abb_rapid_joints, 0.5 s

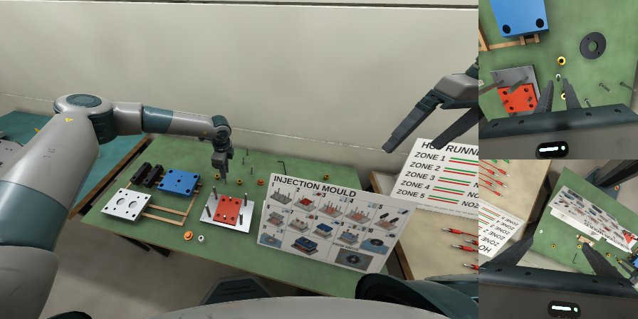R joints 7 114 5 120 117 -88 29, 392 -490 1263, 0 0 -100, 0 100 0, 128. L joints 90 15 -110 93 -91 69 -31, 592 13 947, 0 0 -100, 94 -33 0, 25. Torso joints 821. Base. Camera 134 -10 1544, 67 -6 -74, -10 -100 0
T_ROB_R: MoveAbsJ [7.1,114.3,5.2,120.2,117.2,-88.4,29.4], vmax, fine, tool0;
T_ROB_R: g_MoveTo 128.0;
T_ROB_L: MoveAbsJ [90.1,14.6,-110.4,92.7,-90.9,69.4,-31.1], vmax, fine, tool0;
T_ROB_L: g_MoveTo 24.5;
Set_torso [820.6];
Set_base [0.0,0.0,0.0];

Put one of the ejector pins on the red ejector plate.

T_ROB_R: MoveAbsJ [7.1,114.1,5.0,120.5,116.9,-88.1,29.6], vmax, fine, tool0;
T_ROB_L: MoveAbsJ [87.1,13.6,-112.7,90.2,-93.2,66.5,-31.5], vmax, fine, tool0;
Set_torso [823.5];
